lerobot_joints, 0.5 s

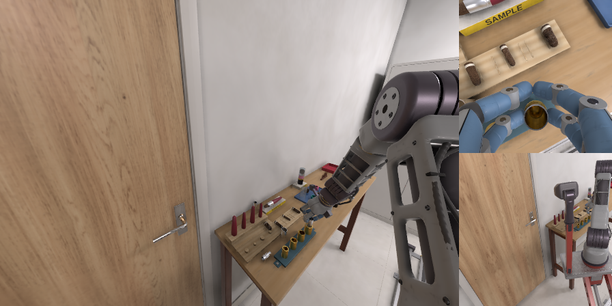R joints 22 37 108 49 19 11, 864 -176 90, 43 9 -90, 22 -98 1, 0, tips 18 -10 143, 18 5 142, -18 19 147, -18 -19 147. Torso joints 463. Base. Camera 279 191 617, 94 1 -34, 1 -100 0
{"j1.pos": 21.7, "j2.pos": 37.0, "j3.pos": 107.7, "j4.pos": 48.6, "j5.pos": 19.0, "j6.pos": 11.2, "grip.pos": 0, "thumb_x.pos": 18.4, "thumb_y.pos": -10.0, "thumb_z.pos": 143.4, "index_x.pos": 18.4, "index_y.pos": 5.0, "index_z.pos": 142.3, "middle_x.pos": -18.4, "middle_y.pos": 18.9, "middle_z.pos": 146.9, "ring_x.pos": -18.4, "ring_y.pos": -18.7, "ring_z.pos": 146.8, "t1.pos": 463.2, "forward.pos": 0.0, "left.pos": 0.0, "turn_left.pos": 0.0}

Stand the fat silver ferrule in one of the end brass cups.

{"j1.pos": 21.7, "j2.pos": 38.1, "j3.pos": 107.8, "j4.pos": 51.4, "j5.pos": 18.3, "j6.pos": 8.4, "grip.pos": 0, "thumb_x.pos": 18.4, "thumb_y.pos": -9.6, "thumb_z.pos": 143.3, "index_x.pos": 18.4, "index_y.pos": 4.4, "index_z.pos": 142.0, "middle_x.pos": -18.4, "middle_y.pos": 3.8, "middle_z.pos": 142.0, "ring_x.pos": -18.4, "ring_y.pos": -3.7, "ring_z.pos": 142.0, "t1.pos": 463.2, "forward.pos": 0.1, "left.pos": -0.1, "turn_left.pos": 0.0}
